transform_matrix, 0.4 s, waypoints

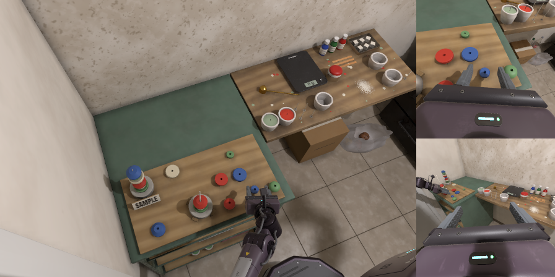R 314 -480 1127, 79 58 -22, 60 -80 2, 110. L 505 127 926, 72 -31 -62, -39 -92 0, 56. Base. Camera 245 452 2033, 42 -20 -88, -42 -91 0
right matrix: 0.159 0.597 0.786 0.314 0.147 -0.802 0.579 -0.480 0.976 0.024 -0.215 1.127; gripper: 0.110
left matrix: 0.571 -0.395 0.720 0.505 -0.247 -0.919 -0.308 0.127 0.783 -0.002 -0.622 0.926; gripper: 0.056
base: 0.000 0.000 0.000

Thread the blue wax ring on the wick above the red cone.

right matrix: 0.159 0.597 0.786 0.313 0.150 -0.802 0.579 -0.480 0.976 0.026 -0.217 1.127
left matrix: 0.569 -0.402 0.717 0.520 -0.251 -0.915 -0.314 0.121 0.783 -0.002 -0.622 0.889
